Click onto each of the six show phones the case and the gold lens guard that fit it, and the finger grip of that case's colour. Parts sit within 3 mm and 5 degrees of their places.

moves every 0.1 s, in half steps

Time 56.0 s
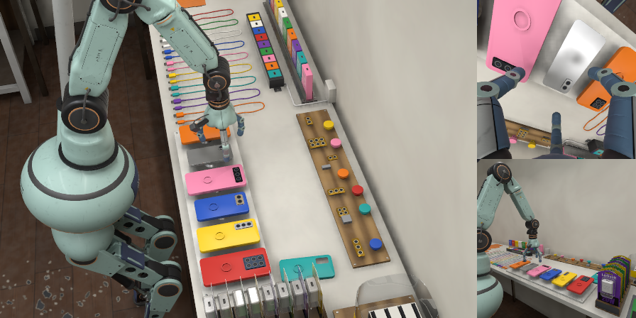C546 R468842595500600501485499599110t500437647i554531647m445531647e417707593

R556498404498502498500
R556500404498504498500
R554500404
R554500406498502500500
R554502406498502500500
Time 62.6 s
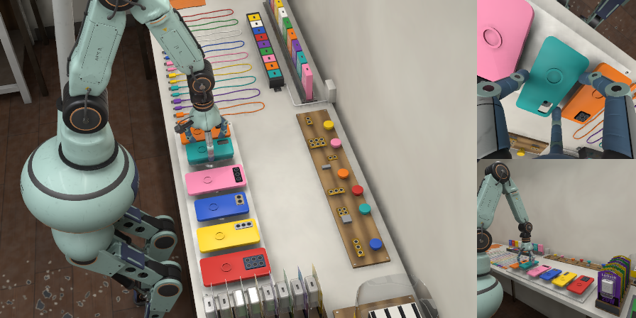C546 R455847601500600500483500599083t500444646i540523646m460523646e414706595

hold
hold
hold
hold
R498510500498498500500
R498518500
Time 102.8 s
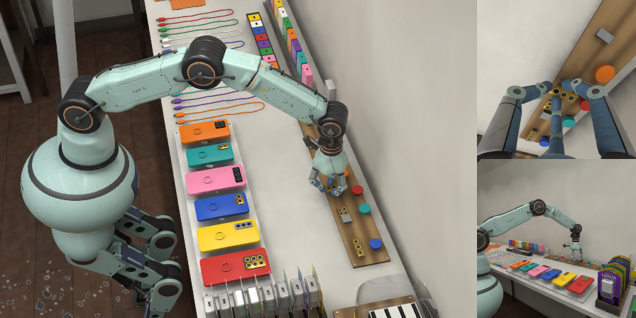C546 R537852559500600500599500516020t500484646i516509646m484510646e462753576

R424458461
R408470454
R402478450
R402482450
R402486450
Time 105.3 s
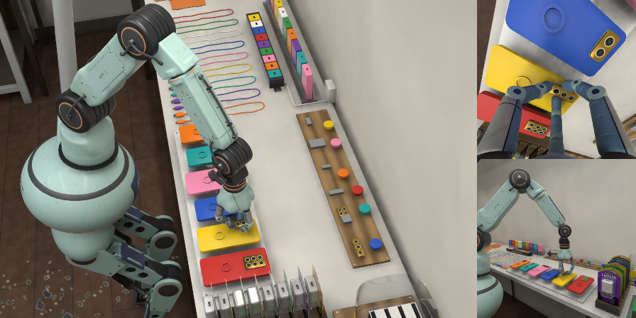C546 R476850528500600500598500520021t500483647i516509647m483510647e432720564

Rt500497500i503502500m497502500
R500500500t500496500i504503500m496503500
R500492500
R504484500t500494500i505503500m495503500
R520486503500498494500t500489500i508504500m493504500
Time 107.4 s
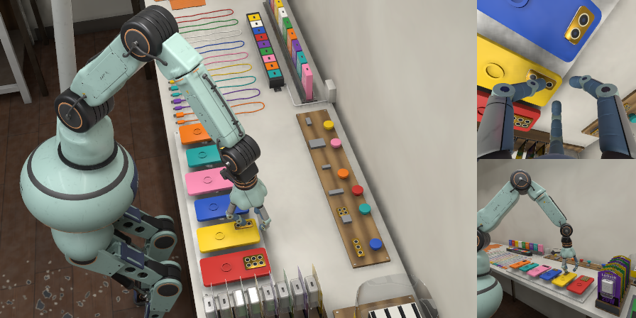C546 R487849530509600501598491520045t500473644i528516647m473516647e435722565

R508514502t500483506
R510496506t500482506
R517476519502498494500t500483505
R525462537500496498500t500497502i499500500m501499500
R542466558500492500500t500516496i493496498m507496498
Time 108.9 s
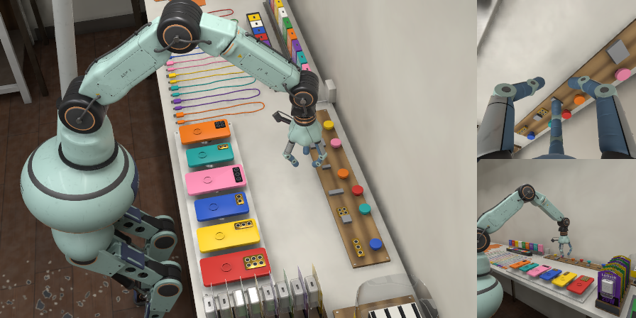C546 R526841579503600501592497540044t500470647i525515646m474515646e450733586

R565512582498490502500
R563516582498490502500
R563520582500490502500
R561522576500492502500
R555524570
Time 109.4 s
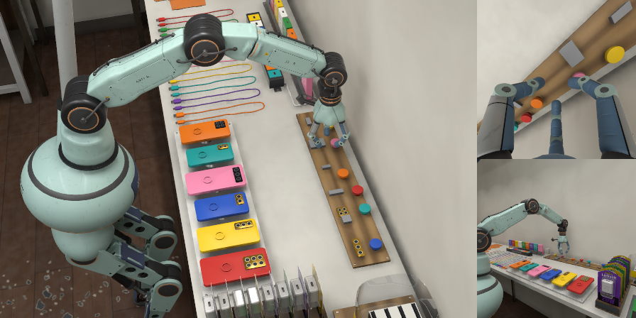C546 R543846601499600500588501548044t500470647i525515646m474515646e462752596

R540522550500498498500
R523518529
R513512514
hold
R502502500
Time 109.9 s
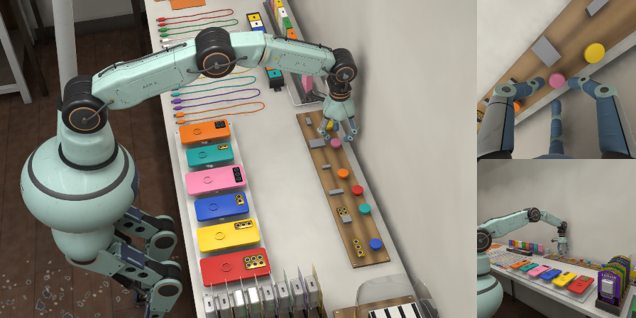C546 R549850609500600500587500549044t500470647i525515646m474515646e466763600

hold
hold
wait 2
R498512500
R496522502500498500500
R498528502
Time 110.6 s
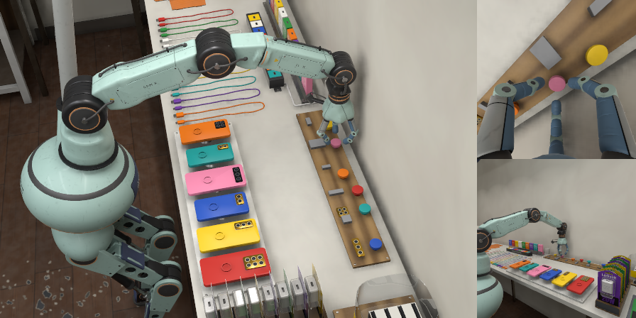C546 R549853609500600500587500550044t500470647i525515646m474515646e466763600

R500528502
R500522500t500504499i496497499m504498499
R500512500t500503500i498499500m503499500
R500506500t500503499i497498499m504498499
Rt500499501i501500501m499501501
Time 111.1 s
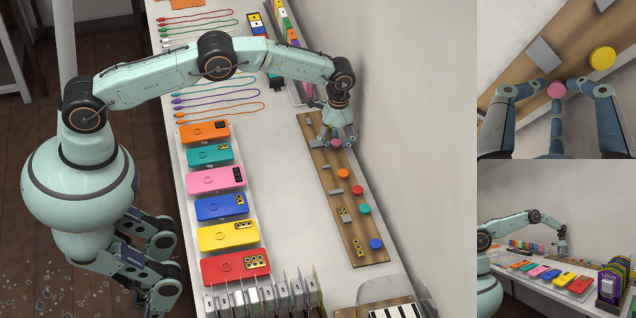C546 R549858609500600500587500550037t500473646i523513646m477513646e467766600

R500502500t500503499i496498499m503498499
Rt500503501i497499501m503498501
Rt500511500i491495500m509495500
Rt500501500i499499500m501500500
Rt500504498i494496497m505497497
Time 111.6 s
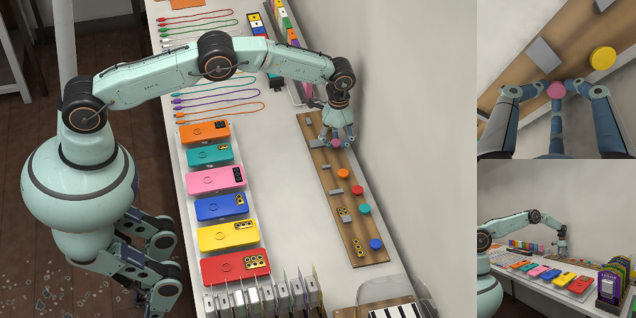C546 R549858609500600500587500550029t500477647i519511647m480511647e467766600

Rt500506496i491495495m508495495
R500498500t500506497
R498486498i492496497m507496498
R492472496
R476460491500496500500
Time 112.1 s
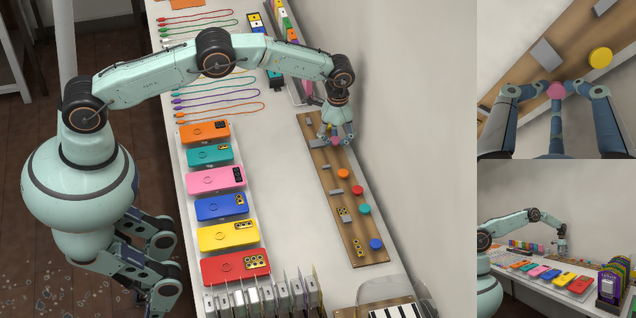C546 R548854608500600500587500550027t500478645i518511646m481511646e466763600

R453454482500490500500m507496497
R429458471500484502500
R413468463500480502500
R406476462500478502500
R402480462500476502500
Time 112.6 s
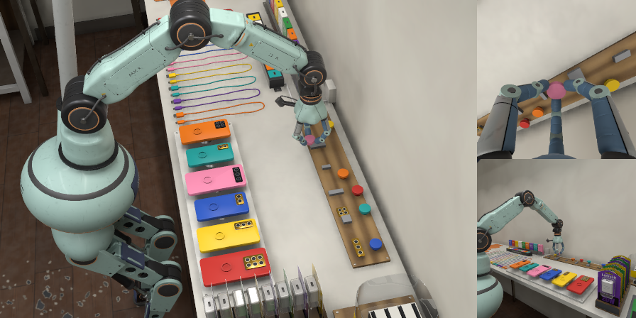C546 R526844600500600500577500564027t500478646i518511646m481510646e453738596

R404482462500476502500
R402484462500476502500
R402488460500478502500
R402490460500478502500
R402492460498476502500
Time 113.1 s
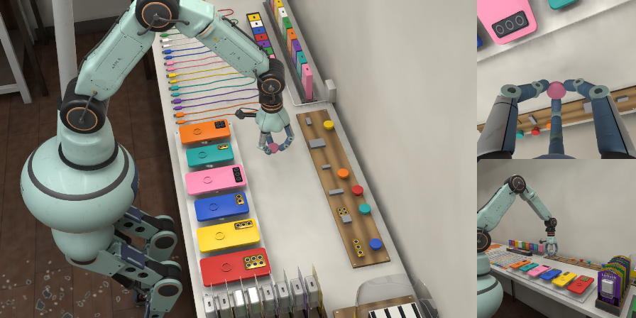C546 R499841589501600500561499580027t500478646i518511646m481510646e437719591

R402494462498476502500
R404496462500478502500
R404498460500478502500t500505499i493495497m508497497
R402502460500478502500
R404504462500478502500
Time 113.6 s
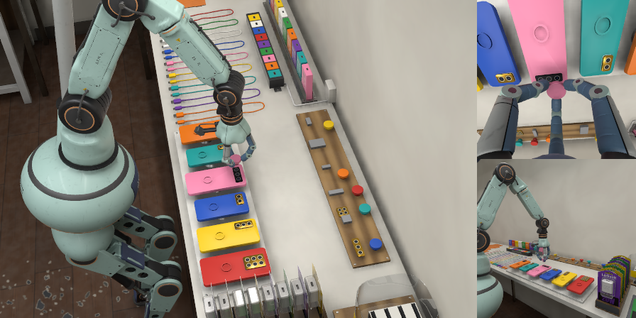C546 R473840578500600500542500591027t500478646i519510646m482511646e421709588

R408508461500482502500
R417512465498488502500
R439514474498494502500
R461514485
R482510495
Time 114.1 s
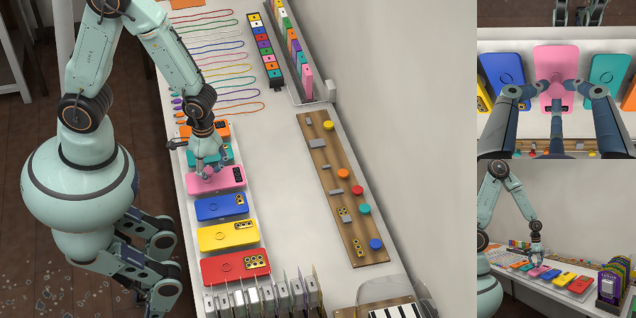C546 R456843571500600500535500594027t500478646i519510646m482511646e413705586

R494506498
Rm507495497
R502502500
hold
hold
hold
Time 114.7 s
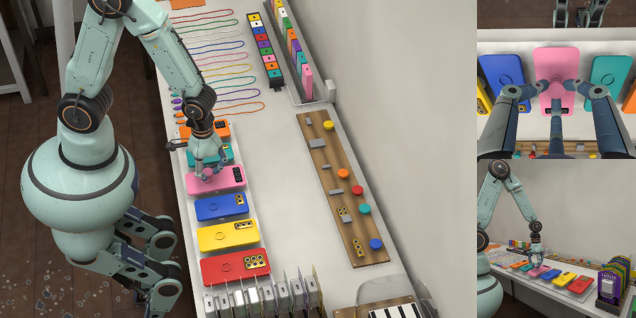C546 R455844571499600500535501594027t500478646i519510646m482510646e414706586

R498508500
R498514500502500498500
R500516500
R500514500
R500510500
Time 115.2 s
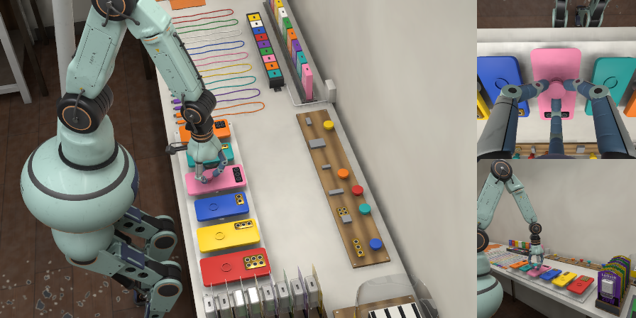C546 R455847571500600500535500594027t500478646i519510646m482510646e416707585

R500506500
R500502500
R502500500t500504498i494497498m505498498
Rt500502499i498499499m502499499
Rt500499500i501501500m499500500
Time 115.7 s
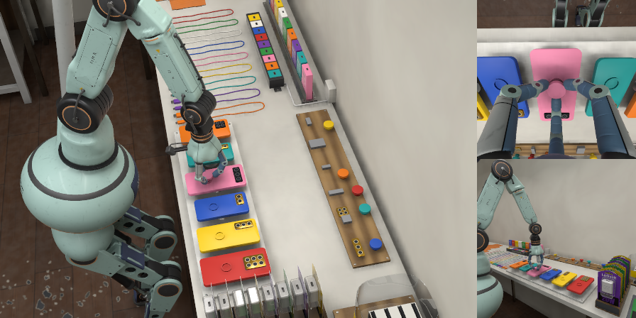C546 R455847571500600500535500594028t500478646i519510646m482510646e417707585

Rt500497500i502502500m497501500
Rt500495500i504502500m495502500
Rt500494500i505503500m494504500
Rt500496500m496503501
Rt500499500i502502500
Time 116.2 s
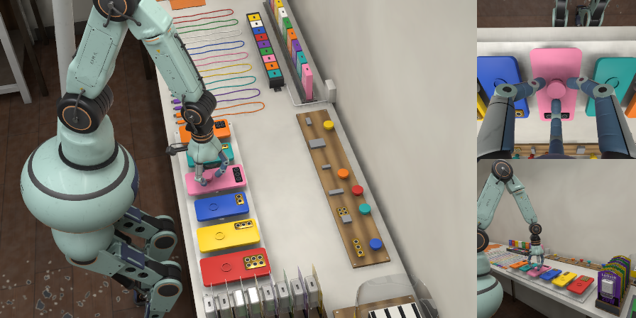C546 R455847571500600500535500594041t500471646i525513646m476513646e417707585

hold
R500496500
R498490500
R498482500
R500478502m500501500
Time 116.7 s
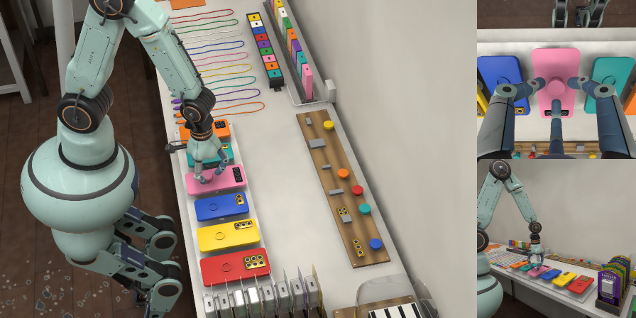C546 R455845571500600500535499594042t500471646i525514646m475514647e414706586

R504484512
R511494524
R513498530
R511502530
R505510518
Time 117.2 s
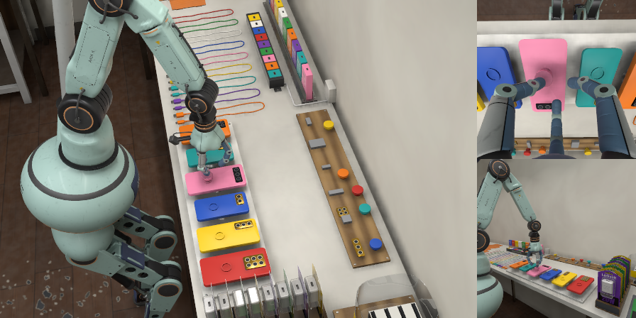C546 R458843578500600500535500594042t500471646i525514646m475515647e413706588

R500516506500500500500
R500520500
R500526500t500499501
R502528502
R502530504t500497503
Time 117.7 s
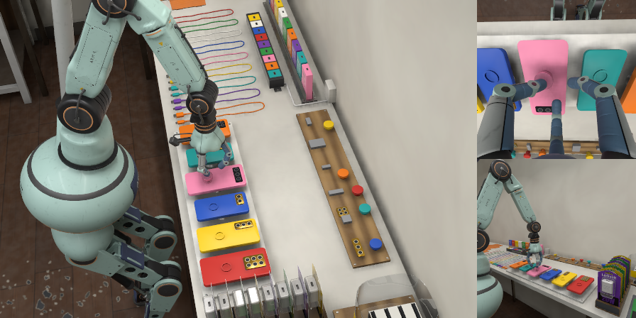C546 R457845577500600498535502594040t500474644i525514646m475515647e416707588

R502532506t500496504
Rt500495505
Rt500493506
R504530508t500492506
Rt500491507
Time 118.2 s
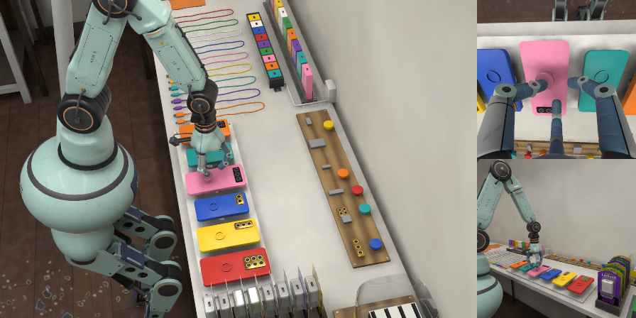C546 R457845577499600496535504593039t500475644i525514646m475515647e416707588

Rt500490507
R504528508t500486507i502501500m498501500
R504514508t500485506
R508494510t500484506
R525476517508494498500t500484505
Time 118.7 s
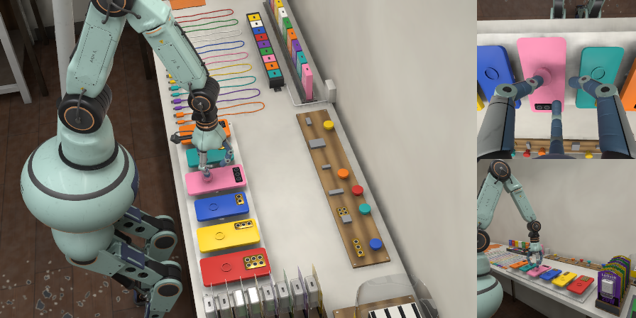C546 R459844578500600498535502594050t500463650i527515646m474516647e414706588

R543464524506490498500t500493502i499500500m500499500
R566468540504484498500t500507497
R584482549502480500500t500510496
R592492554500476500500t500508497
R592496554500476500500
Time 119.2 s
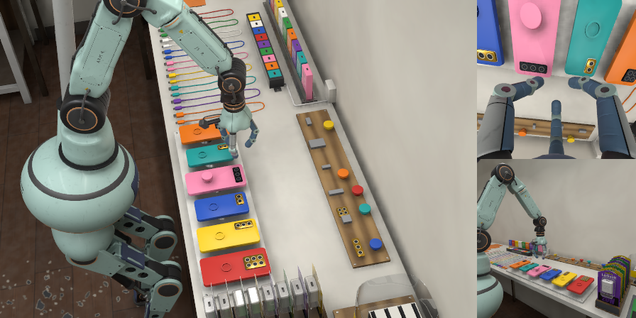C546 R479838590500600499517501599045t500469647i526515646m473515647e420709591

R592498554502476498500
R592502552502478498500
R592504552500478498500
R592506554500476498500
R592508554502476498500
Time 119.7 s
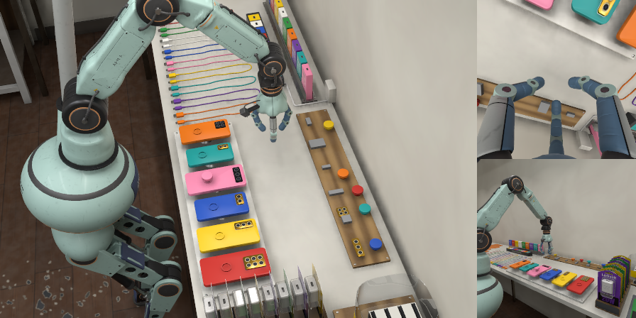C546 R505839605500600500495500600045t500470647i526515646m474515647e436719597

R594512552502478500500
R592514552500478500500
R592516552500476498500
R590518555500478498500
R588520553502480498500t500502499m501500499
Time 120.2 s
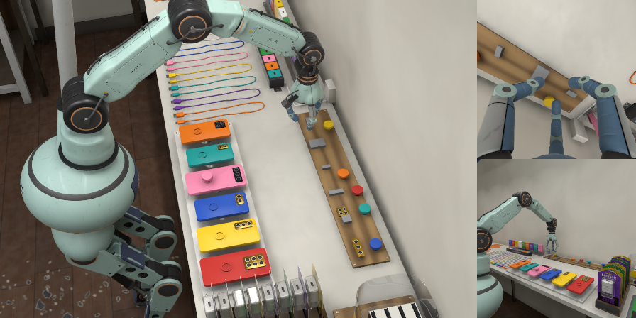C546 R530843620499600500474500596045t500470647i526515646m474515647e453738604

R586524549502484498500i499499500m501500500
R580526543500488498500t500500499i500500501
R559524534t500499500
R537520521
R516512507
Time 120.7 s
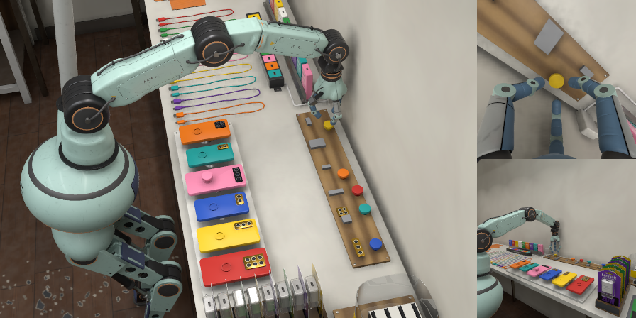C546 R545849629499600500466500594044t500470646i526515647m474515647e464761609

R506508502i500500499
hold
hold
hold
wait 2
R498514500
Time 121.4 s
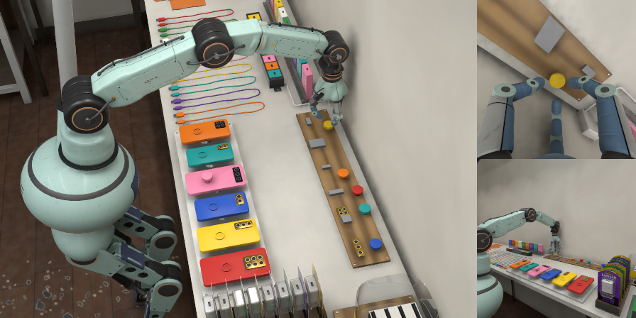C546 R546850629500600500467500594044t500470646i526515646m474515647e464763610

R498526502500498500500
R498530502
R500528500t500501500
R500522500t500503499i496497499m505497498
R500514500t500503500i498498500m502499500
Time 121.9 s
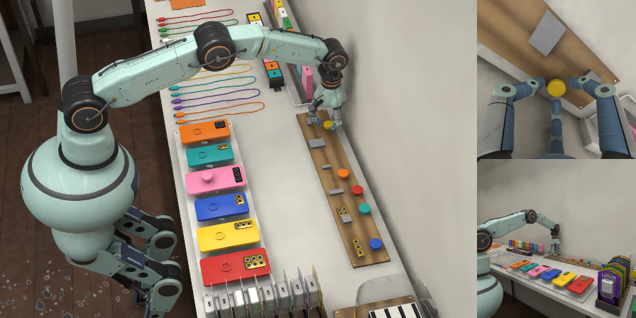C546 R546857629500600500466500594042t500471646i525515646m475514646e465766610

R500508500t500502500i497498499m504498499
Rt500501501i500500501m500500501
Rt500502499i497498499m503498499
Rt500504501i497499501m503498501
Rt500511500i491495500m509495500
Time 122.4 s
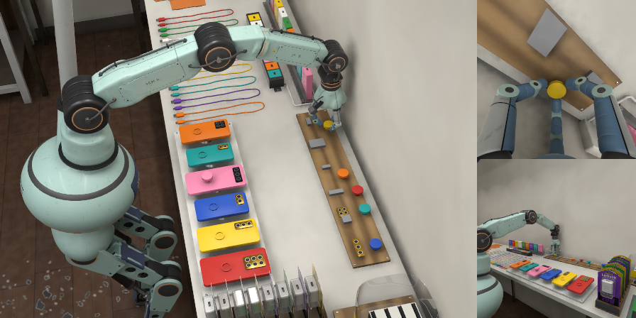C546 R546858629500600500466500594032t500476647i521512646m480512646e465766610

Rt500502499i497499499m503498499
Rt500505497i492495496m508495496
R500494500t500506497i491495496m509495496
R498480498i492496497m508496497
R489466486
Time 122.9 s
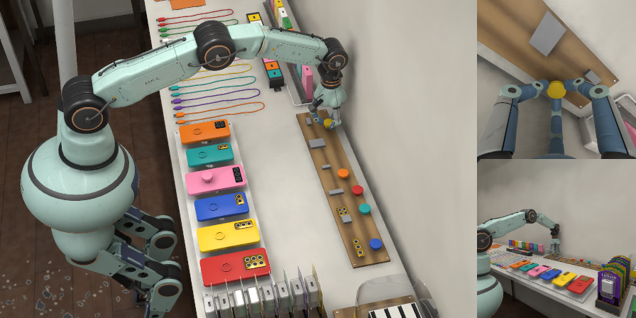C546 R545855629500600500466500594027t500478646i519511646m482510646e465765610

R477458469500502500500
R462460449500504500500i493495497
R447470430500506500500
R439478420500506500500
R437482418500506502500
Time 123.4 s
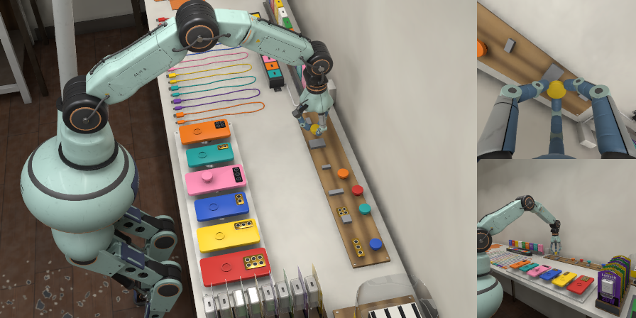C546 R532846612501600500470500595027t500478646i519511646m482510646e457744602

R437484416500506502500
R439486416500506502500
R439486416500506500500
R437488416498506500500
R437490416498506502500
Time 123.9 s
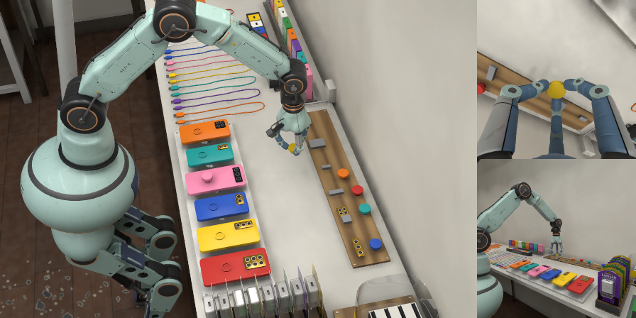C546 R515842589501600500476500597027t500478646i519511646m482510646e446728591

R439490416500506502500
R439492416500506502500
R437492416
R437494416498506500500
R437496416498506500500
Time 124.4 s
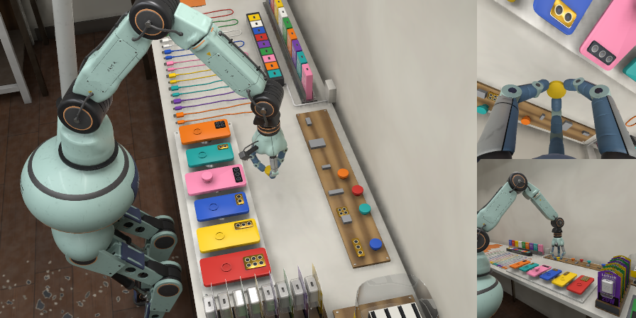C546 R498840565501600500481500598027t500478646i519510646m482510646e436719583

R439498416500506502500
R439498416500506502500
R439500416498506502500i492496497m507495497
R439502418498506500500
R439504418500506500500
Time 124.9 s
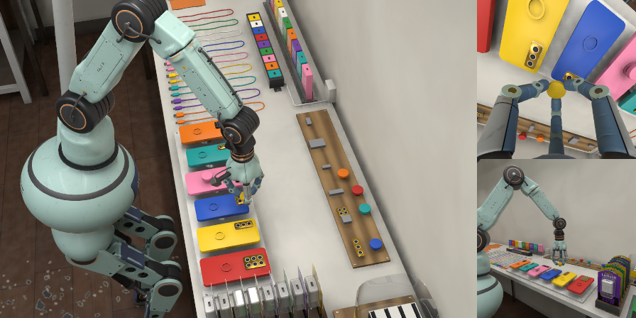C546 R480840542501600500487500599027t500478646i519511646m482510646e428715574

R437504416500506502500
R439506416498504502500
R441510422
R454512438
R468514457
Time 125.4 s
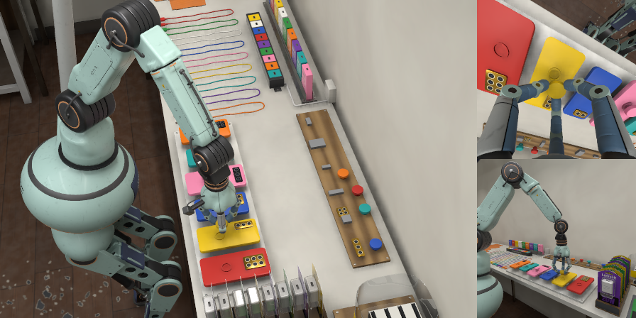C546 R465843522501600500489500599027t500478646i519511646m482510646e424715565

R485512477500502500500
R494508490
hold
hold
hold
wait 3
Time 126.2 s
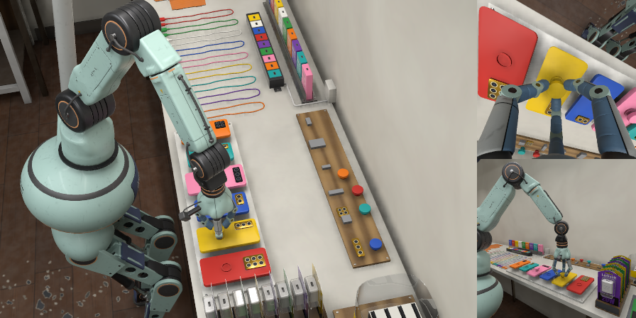C546 R464844520501600500490500600027t500478646i519511646m482510646e425715563

R502506502498500502500i493495497m508495496
R504512504
R504514502
R500512500
R498510500
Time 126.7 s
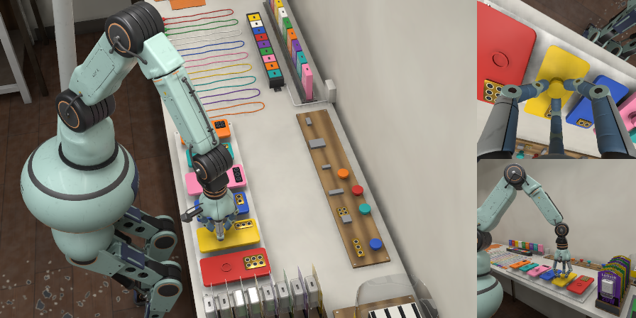C546 R464847521500600500490500600027t500478646i519510646m482510646e426717562

R500506500
hold
R500500500t500505499i495496498m505497498
Rt500502499i498499499m502499499
Rt500499500i501501500m499501500
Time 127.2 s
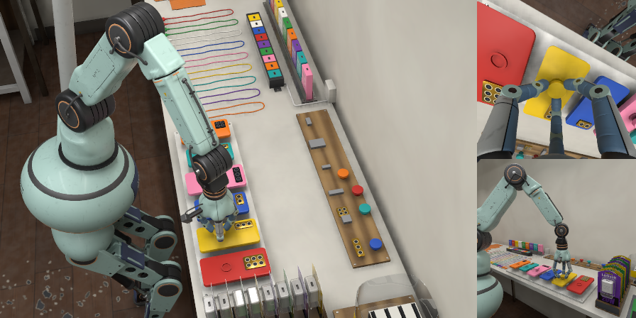C546 R464847521500600499490501600028t500478647i520511646m482510646e427717562

Rt500497500i503502500m497501500
Rt500495500i504502500m496502500
Rt500494500i505503500m494503500
Rt500496500i503502500
hold
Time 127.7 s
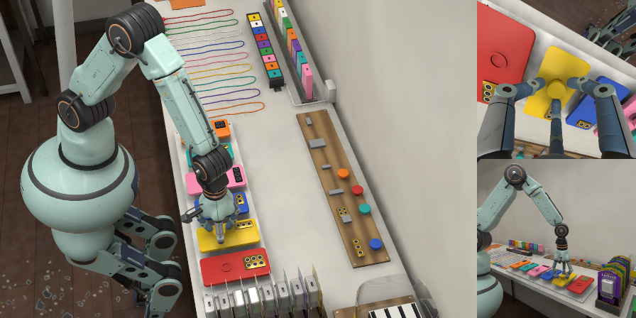C546 R464847521500600500490500600041t500471647i525514646m476513646e427717562

R500498500
R500494500i500501500
R500490500m500501500
R500482500
R500478502
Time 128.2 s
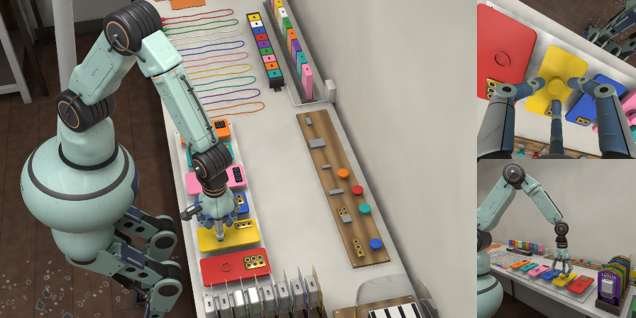C546 R464844521500600499490500600042t500471647i525515646m475514646e425716563

R498484512
R497494526
R497500532
R497504530
R497510518
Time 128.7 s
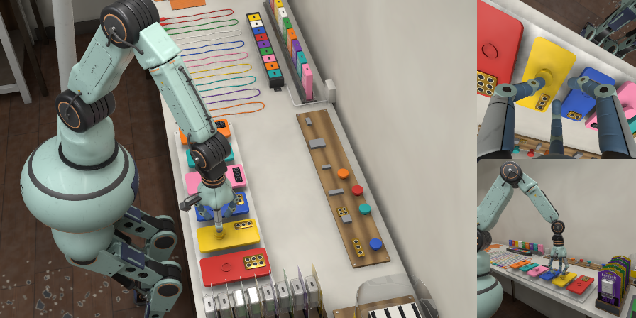C546 R464844528500600499490501600042t500471647i525515646m475515646e424714567

R498516506
R500520500
R500526502
R500530504
R500532504
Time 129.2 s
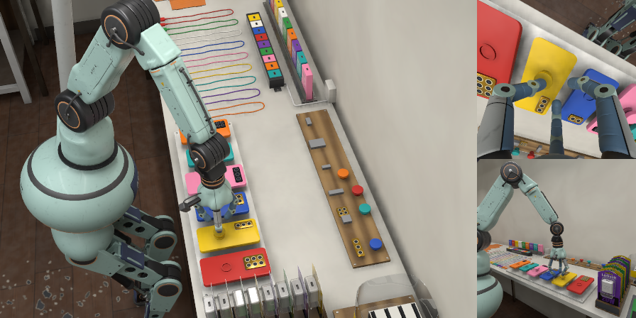C546 R464845527501600497491503600040t500473644i525515646m475515646e424714567

R500532504t500497503
Rt500496504
Rt500495505
Rt500494506
hold
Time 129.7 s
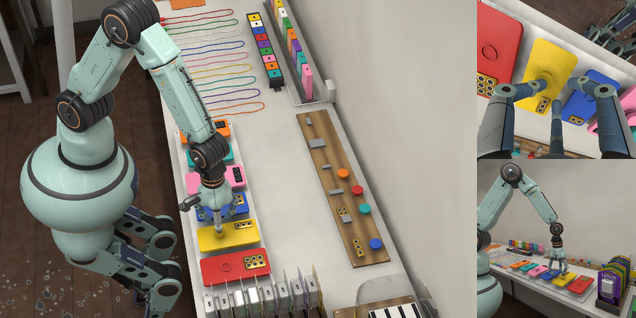C546 R464845527501600495491505599040t500474644i525515646m475515646e424714567

Rt500493506
R502530506t500489505i502501500m498501500
R502514508t500488505
R506494510t500488505
R527474515508498502500t500489504
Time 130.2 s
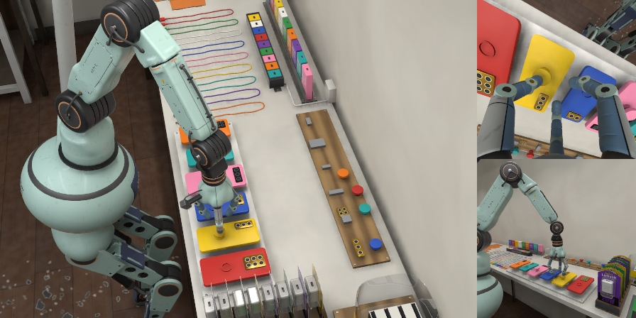C546 R465844529500600498490502600049t500464650i526516646m474516646e424713568

R547460526t500502500
R566466542504498500500t500508497i498498500m502498500
R584478553t500509496
R594488556502498500500t500505498
R594492558500496500500
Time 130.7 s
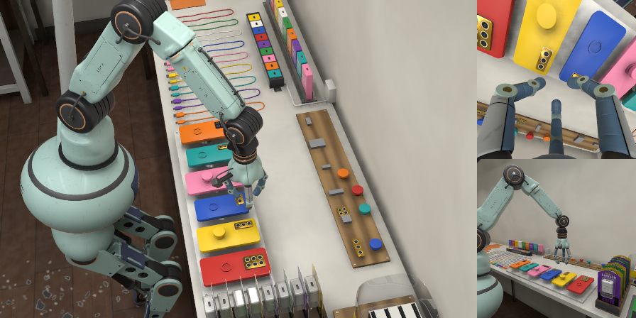C546 R486837541499600499488501599041t500472647i525514646m475514646e428715573

R594494558
R592496558
R592498556502498498500
R592500556
R594504556500498498500
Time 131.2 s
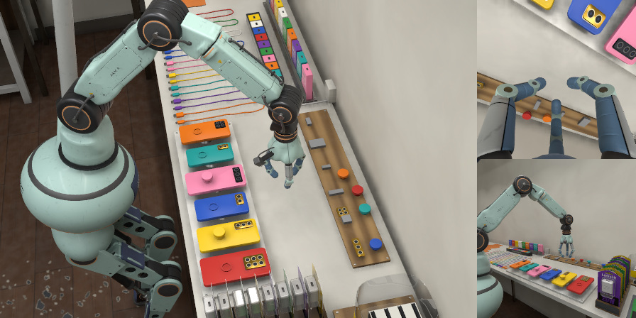C546 R512836557499600499486501599040t500472647i525514646m475514646e440724578

R592506556500496500500
R592508556
R592510556
R592514556500498498500
R592516556
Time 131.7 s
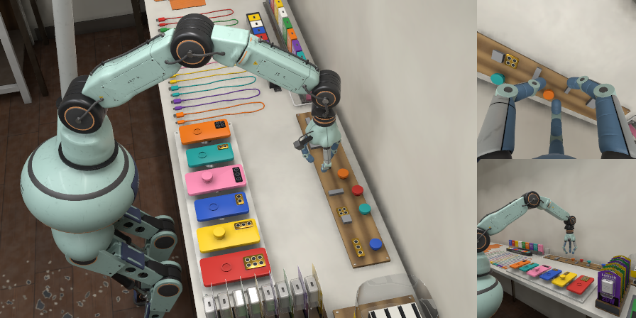C546 R537839573499600499484501599040t500472647i525514646m475514646e456741583

R590520555502498498500
R582522549
R559520536
R537518523
R518510507
